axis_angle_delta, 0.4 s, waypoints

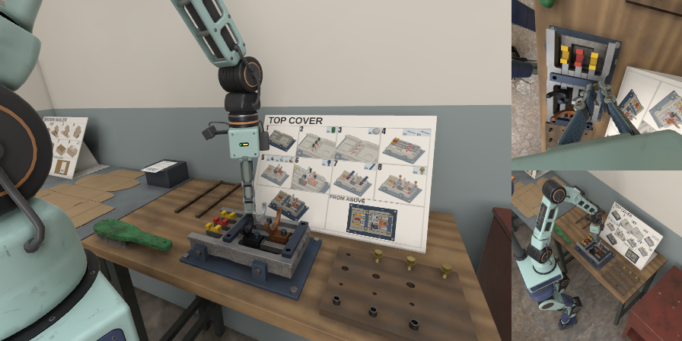R 435 76 83, -1 0 -100, 74 67 -1, 12. Base. Camera 53 -311 360, 68 64 -34, 67 -74 -6

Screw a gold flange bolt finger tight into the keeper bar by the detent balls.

position: 0.1 -0.1 0.0; rotation: -0.01 0.00 -1.00 53.7; gripper: 0.8
base: 0.0 0.0 0.0
